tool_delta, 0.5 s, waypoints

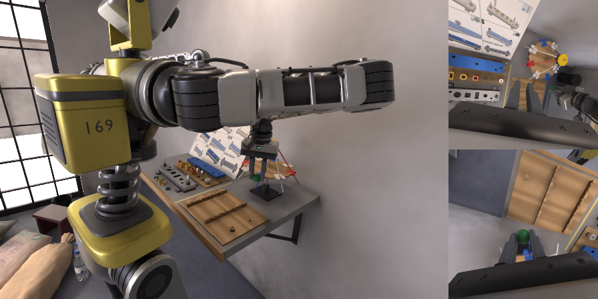R 118 314 655, 0 100 0, -94 0 35, 25. L -10 136 885, 39 92 -8, 57 -31 -76, 14. Base. Camera 454, 1 32 95, 100 -3 0

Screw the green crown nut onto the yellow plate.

R397493391500500475475 L500500500 B500500500
